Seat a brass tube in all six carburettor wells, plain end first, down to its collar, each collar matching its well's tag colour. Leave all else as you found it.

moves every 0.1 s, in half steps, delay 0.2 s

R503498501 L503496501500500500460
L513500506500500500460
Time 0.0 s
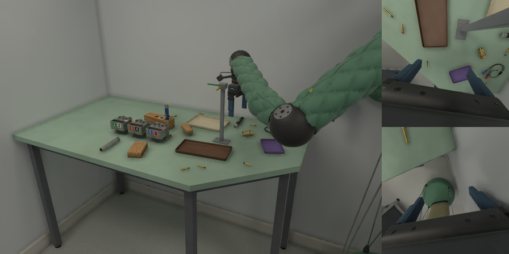C523 R668638587500600500559500581110e774625532 L546617555500600500559500581110e564579431

L530504514500500500460
L552512526498502497460
L569516539492504491460
L585522548489504486473e510520569
L594524552488506484500e491494572
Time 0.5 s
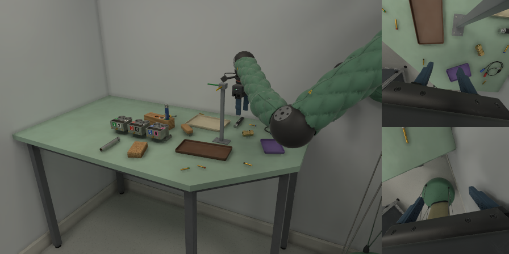C523 R668638586500600500559500581110e774625533 L553619558502600499559500580047e565581434

L593524550487506482500e476474572
L596522551487506482500e472466579
L596524551487506482500e488482583
L597524552487506482500e494486589
L597524552484506482500e505492594
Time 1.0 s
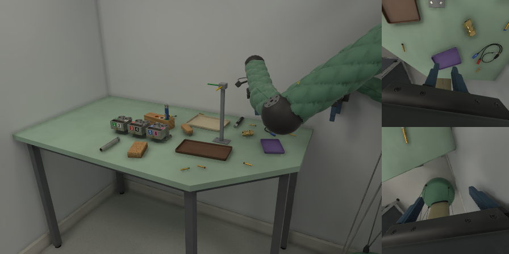C523 R668638587500600500559500581110e774625533 L576626572516598487563500577030e563579451

L594522552485506484500e504486592
L597524552487506482500e515492595
L594524552487506482500e527506592
L594526547485506484500e531504594
L595530549485506484500e533500597
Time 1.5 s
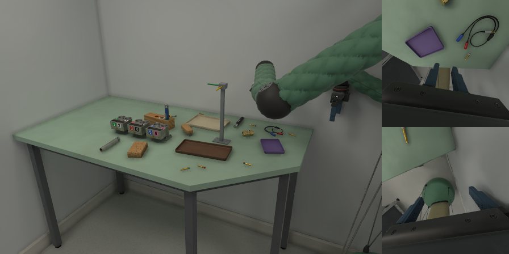C523 R668638587500600500559500581110e774625532 L600633585529592473567500574030e564576474

L579538543485506484500e541506588
L560554531485506484500e551522570
L537558517490504488500e544524548
L518550505
L504532500500500500500
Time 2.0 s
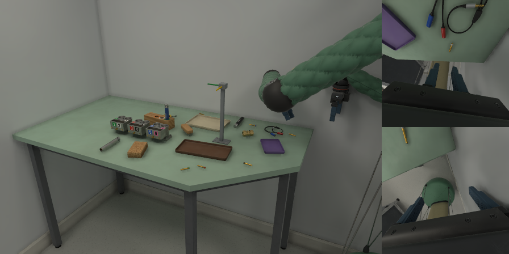C523 R669638587500600500559500581110e774625532 L620646596541581458572500570030e575580497

L501514497500500500500
hold
hold
hold
hold
hold
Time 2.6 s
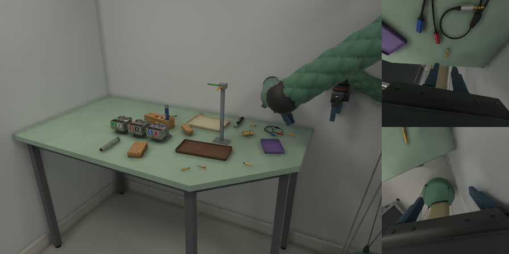C523 R669638587500600500559500581110e774625532 L621650597541581458572500570030e577582498

L500494496
L501494494
hold
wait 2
L502520496500498500494
L504544495501498502490
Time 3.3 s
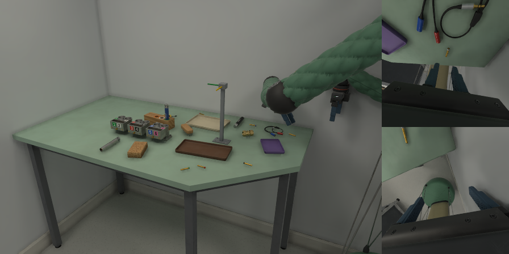C523 R669638587500600500559500581110e774625532 L621650596541581458572500570030e577582497

L504552495
L501542497
L501532497500500500500
L501522497
L502514499
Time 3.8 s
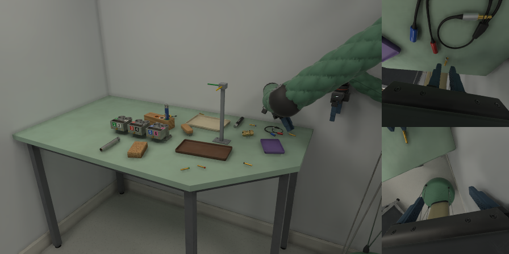C523 R669638587500600500559500581110e774625532 L621660596541581458571500570020e581585498

L501510497
L501506497
hold
hold
hold
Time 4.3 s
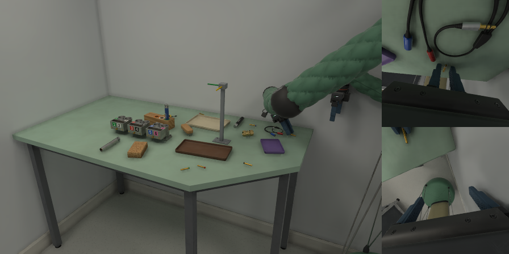C523 R669638587500600500559500581110e774625532 L621663596541581458571500570020e582586498

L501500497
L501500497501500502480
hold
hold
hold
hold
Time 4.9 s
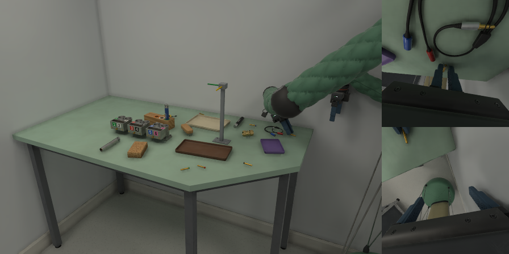C523 R669638587500600500559500581110e774625533 L621663596541581458571500570007e582586498

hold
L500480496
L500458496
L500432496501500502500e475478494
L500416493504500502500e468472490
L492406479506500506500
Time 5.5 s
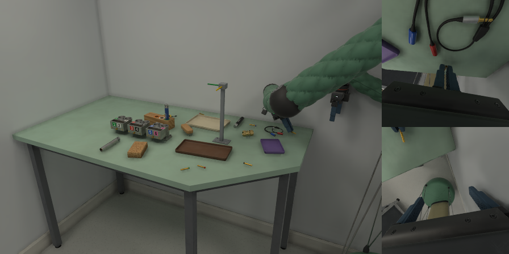C523 R669638587500600500559500581110e774625532 L621657596540582459571501570007e579584497

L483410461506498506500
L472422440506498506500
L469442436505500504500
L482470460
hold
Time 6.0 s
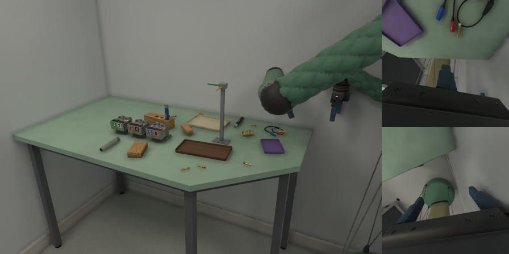C523 R669638587500600500559500581110e774625532 L616636586536586464571500571000e567578483

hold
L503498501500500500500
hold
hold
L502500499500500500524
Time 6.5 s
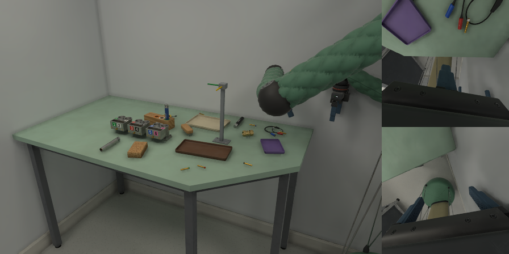C523 R669638587500600500559500581110e774625533 L616635584536586464571500571000e567577482

L501510509
L503524524500498500500
L506542539501488502500
L507554548501480502500
L507560545501476502500
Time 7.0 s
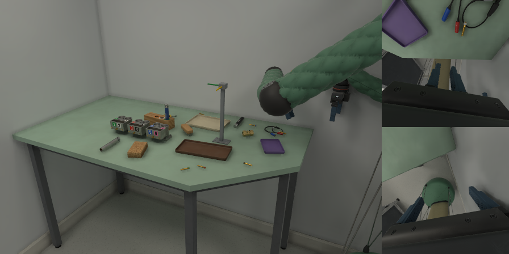C523 R669638587500600500559500581110e774625532 L616640589537586465568500573024e570579486

L505562537501476502500
L504554521501482502500
L501540509
L501522502503498501500
hold
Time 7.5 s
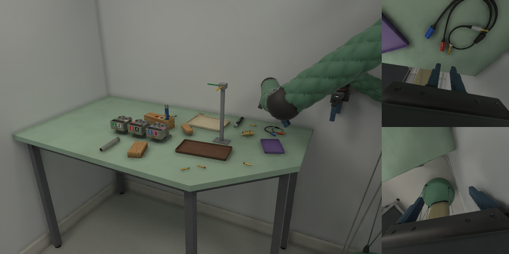C523 R669638587500600500559500581110e774625532 L617654597542586471556501583024e576584490

hold
hold
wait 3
L503498498
hold
hold
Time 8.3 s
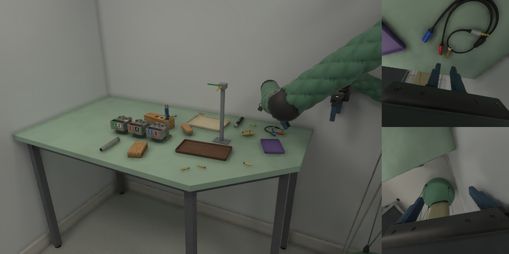C523 R669638587500600500559500581110e774625532 L617656598542587472556500583024e577586490

L500496500
hold
L501498497500500500494
L502512496500498500500
L502524496500496500493
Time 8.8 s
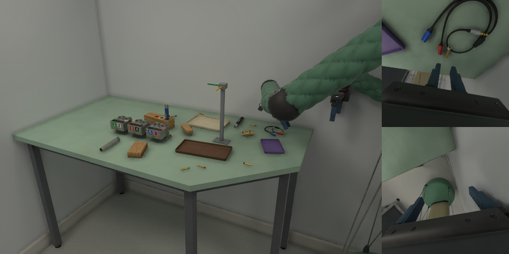C523 R669638587500600500559500581110e774625532 L617656598542587472556500583024e577586490

L502530499500498500497
L499526498e506502510
L501520497
L501512497
hold
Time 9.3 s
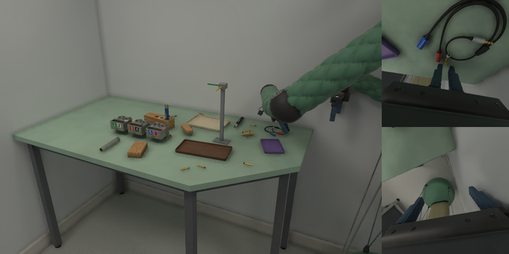C523 R669638587500600500559500581110e774625532 L617663598542586472555500584016e579587491

hold
L501498497501498502494
hold
L501498497500500500500
L501498497500500500497
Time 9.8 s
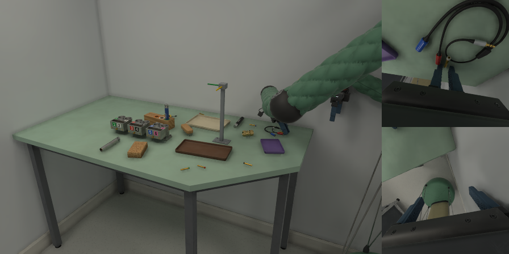C523 R669638587500600500559500581110e774625532 L617664598542587473554500584009e579587490

L501498497500500500500
L501498497500500500497
hold
hold
L501498497500500500504
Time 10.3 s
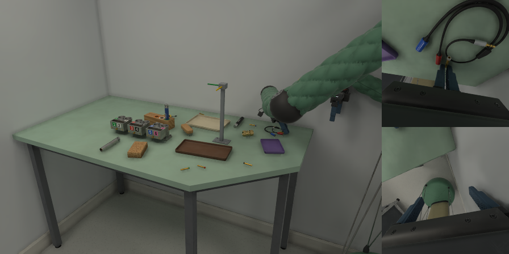C523 R669638587500600500559500581110e774625532 L617664598542587473554500584005e579587491

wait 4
L502492496
L507486493
L521484484
L534488476
L541498472
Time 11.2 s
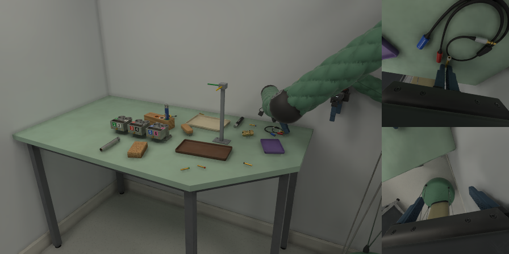C523 R669638587500600500559500581110e774625532 L619662596542587473554500584005e579588489

L541504474
L527508483
L514508491500500500513
L504504495
hold
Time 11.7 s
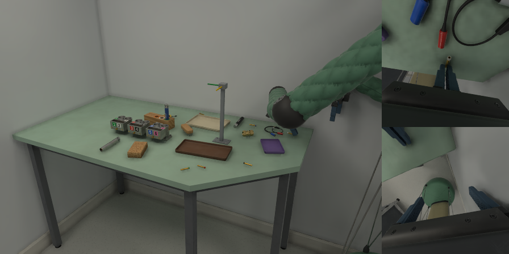C523 R669638587500600500559500581110e774625533 L627663592542587473554500584013e580591485

hold
L501494497500500500506
L497478499
L493462504499500498506
L480458513494500490500e491482523
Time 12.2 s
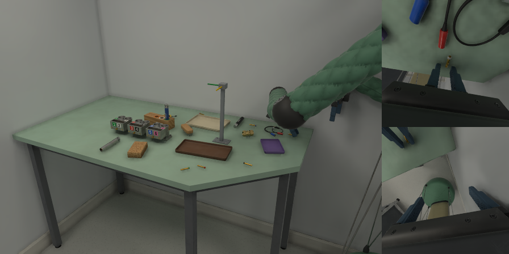C523 R669638587500600500559500581110e774625533 L627663591542587472554501584024e580591485

L470466519489500483500e496482535
L470478519491500486500e500486533
L481488512e502490522
L493494504
L497496499
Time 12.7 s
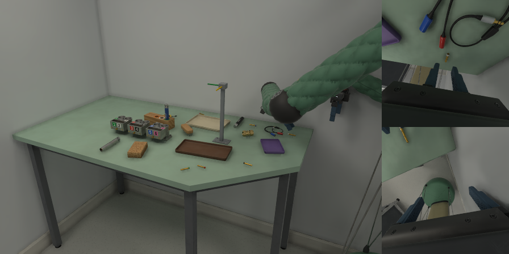C523 R668638587500600500559500581110e774625533 L621656595549581468554500584030e579587490

hold
hold
hold
hold
hold
L501512497500498500494
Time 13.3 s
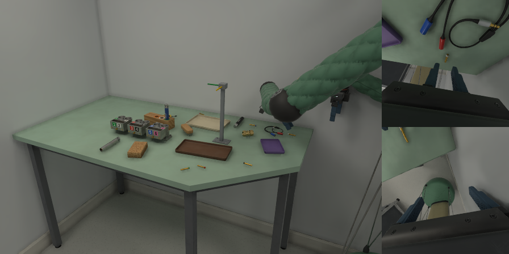C523 R669638587500600500559500581110e774625532 L620655596549581468554500584030e579587490

L502528499500496500500
L502534499500496500493
L502528499502498499496
L499520498
L501512497
L501504497
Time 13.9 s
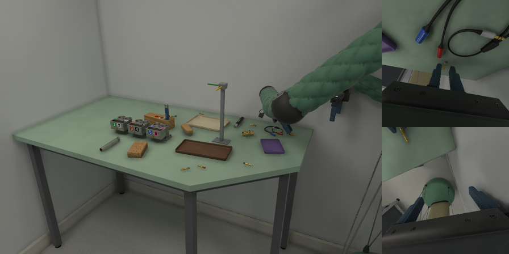C523 R669638587500600500559500581110e775625532 L620662596550581469552500585020e581589491

hold
L501500497500500500493
hold
L502500499500500500495
hold
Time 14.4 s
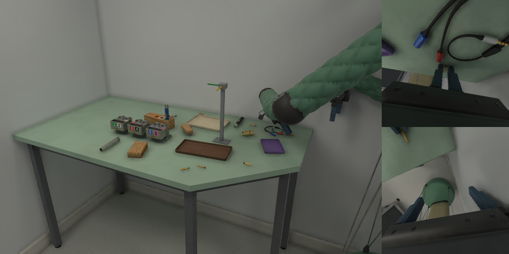C523 R669638587500600500559500581110e774625532 L620663596550581469552500585013e581589491

L502500499501500502497
hold
hold
L502500499500500500500
hold
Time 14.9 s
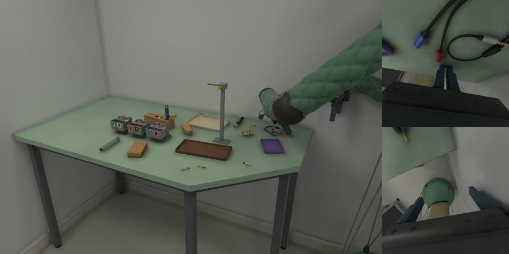C523 R669638587500600500559500581110e774625532 L620663596550581469552500585006e581589491

hold
L502480499
L501460497
L501432497502502503500
L499418491503504505500e469474491
L493408478504506507500e459468481
L483412461504506507500e455468467
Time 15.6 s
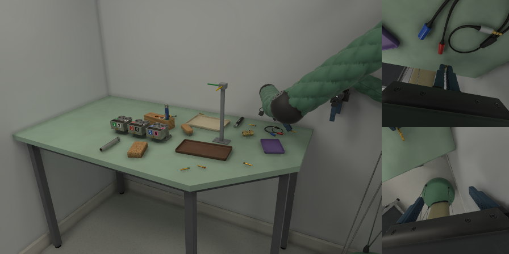C523 R669638587500600500559500581110e774625532 L620656596549581469553500585006e579588490

L473420442504504507500
L468436426504504507500
L462444417506506506500
L460448414506506506500
L459448412504506507500
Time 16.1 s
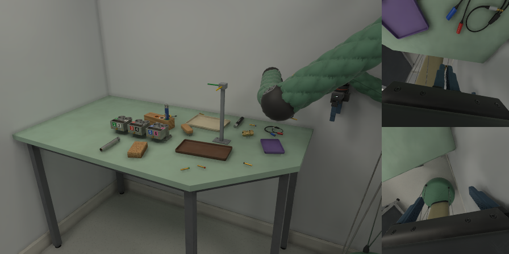C523 R669638587500600500559500581110e774625532 L614635583541586471557500582006e566579473

L460448414504506507500
L461448416504506507500e464460421
L464450416504504507500
L461448416504504507500
L461450416504506507500
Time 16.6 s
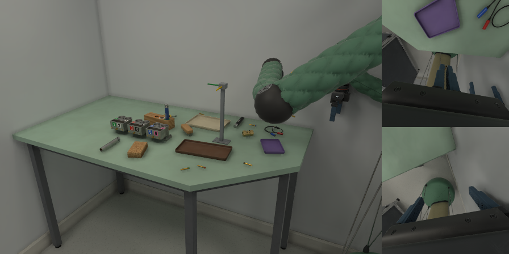C523 R668638587500600500559500581110e774625532 L604622561534590474561500579006e556570451

L462448417504506507500
L462448417504506507500
L465452423503504505500
L471458431503504505500
L479466447
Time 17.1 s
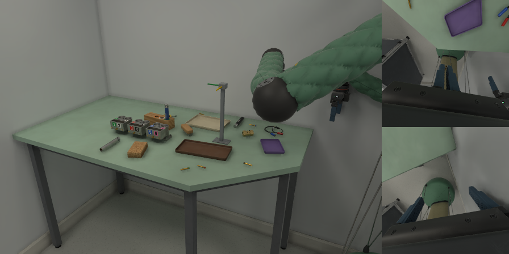C523 R668638586500600500559500581110e774625532 L594611542528593477564500577006e552561432

L484476463
L493486481
hold
hold
hold
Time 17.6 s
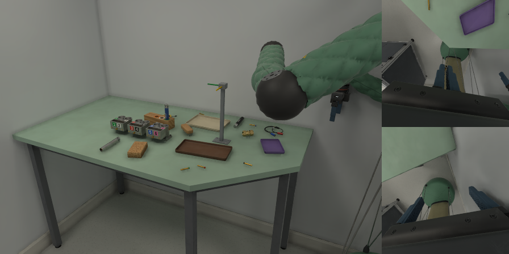C523 R668638586500600500559500581110e774625533 L588604529526594478565500576006e551554419

hold
hold
hold
L506498501
hold
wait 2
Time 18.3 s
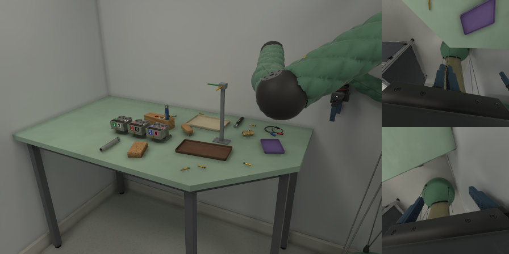C523 R668638586500600500559500581110e774625533 L588604529526594478565500576006e551554419

hold
B500502498
B501504497
B501507496
B501509495
B501512493
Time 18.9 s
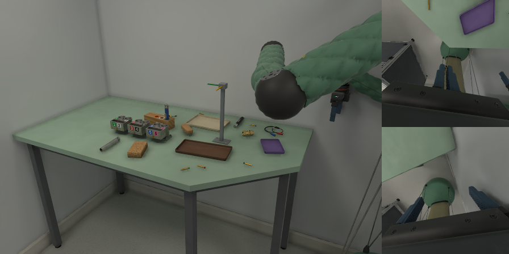C523 R668638586500600500559500581110e773625531 L588603530526594477566500575006e549554419

B502514492
B503517491
B503519490
B503521488
B503523487
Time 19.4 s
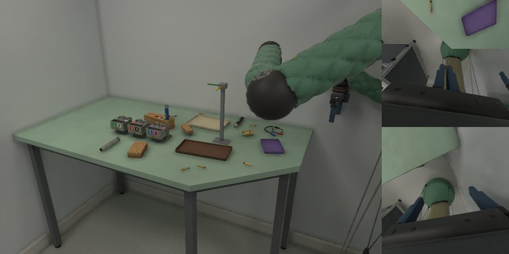C523 R666638582500600500561500579110e769625524 L584604528525594477568500573006e542554418

B504526485
B504528485
B504530483
B505533482
B505534481
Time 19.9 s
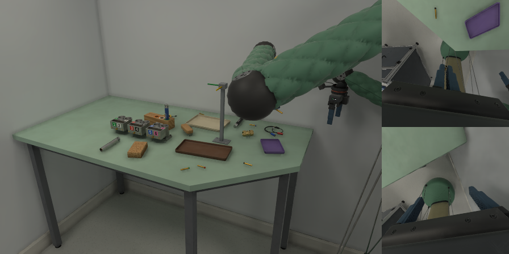C523 R662638576500600500565500576110e762625512 L577604525524594475571500570006e529554418

B505537480
B506538479
B506540477
B506541476
B507544475
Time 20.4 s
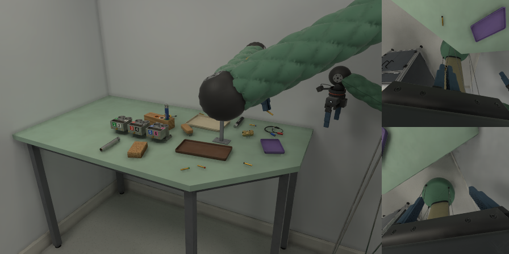C523 R655638567500600500570500572110e752625499 L568604523522594474576500565006e515554418

B507546475
B507547474
B507549473
B508550472
B508552471
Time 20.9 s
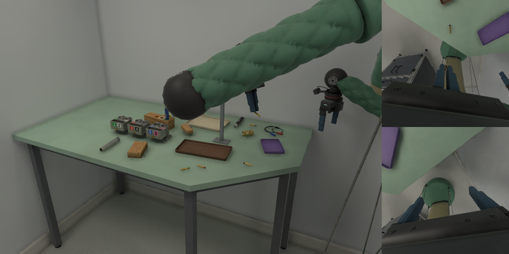C523 R645638556500600500577500564110e733625476 L554604520520594472582500557006e488554422

B509553470
B509554469
B509555469
B509557468
B509559467
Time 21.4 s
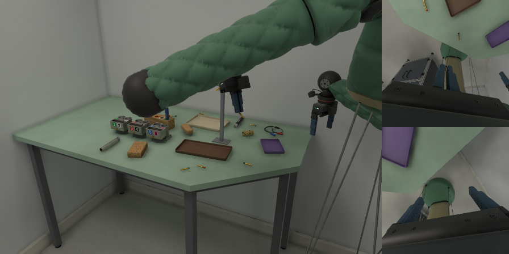C523 R633638544500600500583500556110e712625455 L539604518517594470587500548006e463554428

B509559467
B510560467
B510561466
B510562465
B510562465
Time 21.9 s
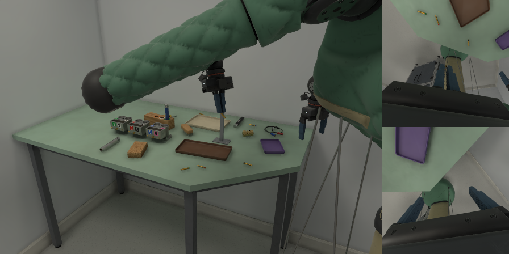C523 R620638534500600500588500547110e691625439 L523604518513594469592500539006e441554435

B510563465
B510562465
B510563464
B510562465
B511564464
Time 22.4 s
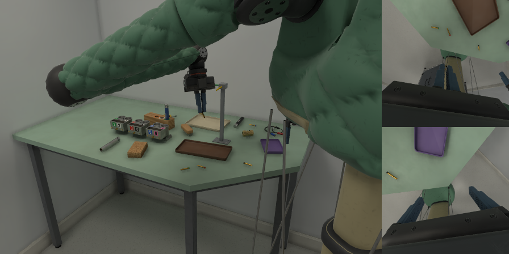C523 R601638523500600500594500534110e656625418 L503604521509594467597500526006e407554451

B511564464
B510564465
B510563465
L503496498 B510563464
B510562465
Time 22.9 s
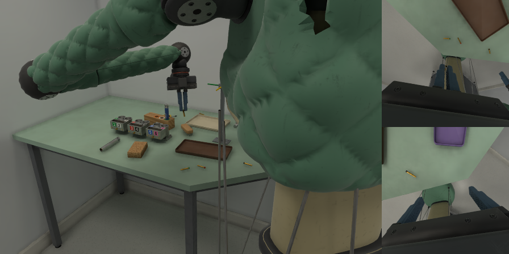C523 R582638515500600500598500522110e623625404 L485604525505594466599500514006e381554469

B510563465
B510561466
B510561465
B510561466
B510559467
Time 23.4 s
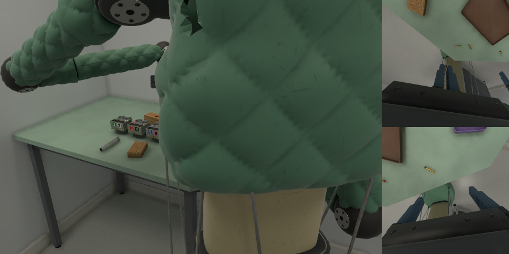C523 R565638510500600500599500511110e597625396 L470604531501594466600500502006e362554485

B510559467
B509558467
B509556469
B509557469
B508553470
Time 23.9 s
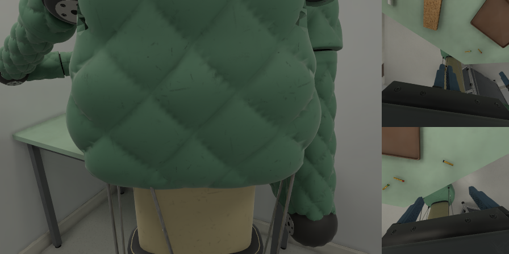C523 R547638508500600500600500499110e564625390 L454604540497594466600500490006e342554506

B508553470
B508552471
B508551472
B508549472
B508547473
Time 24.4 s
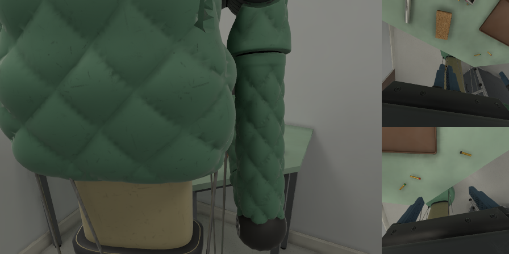C523 R528638507500600500599500487110e528625388 L440604550493594467598500479006e323554532

B507544475
B507544476
B506542477
B506539478
B506538478
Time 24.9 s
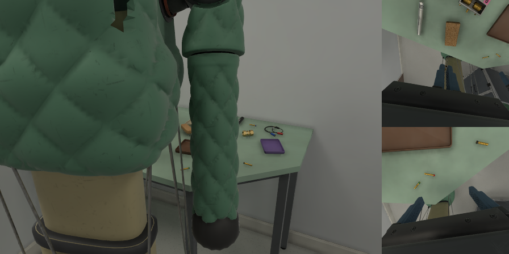C523 R513638508500600500598500478110e503625389 L429604559490594467595500470006e312554551

B506537479
B505534481
B504532482
B504530483
B504528484
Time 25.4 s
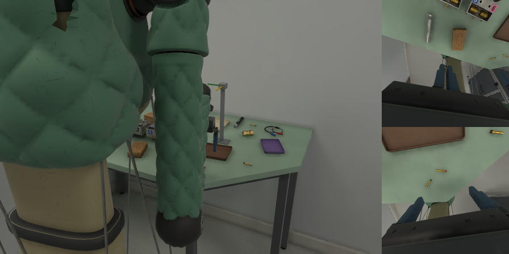C523 R502638510500600500596500471110e484625392 L422604567487594468593500463006e305554567

B504525486
B503524487
B503521488
B503519489
B503517491
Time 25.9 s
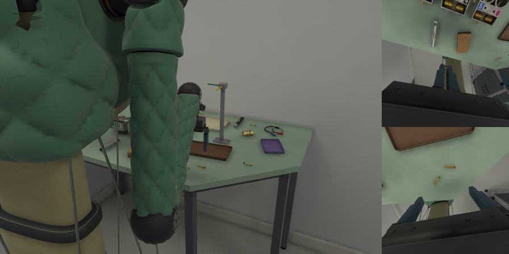C523 R494638511500600500594500466110e470625395 L417604572486594469591500458006e300554579

B502514492
B501511494
B501510495
B501507496
B501504497
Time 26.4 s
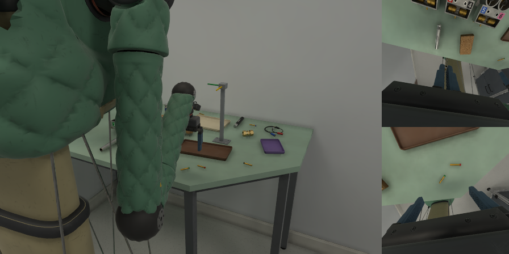C523 R489638513500600500593500463110e463625396 L414604576485594469590500455006e298554585

hold
hold
hold
hold
hold
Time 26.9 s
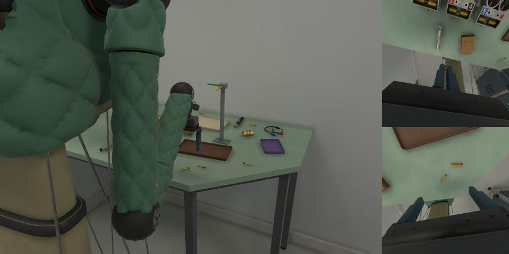C523 R488638513500600500593500463110e462625397 L414604576484594469589500455006e297554586

R519500493500498500493 L497508514502500499500
R539502487498496501500 L496516528503498498500
R544502484497494502500e554500499 L496516528508496497500
R535500488497490502493e588496494 L501510516511496495500
R529500489496488500500e637488485 L500506512514496496500
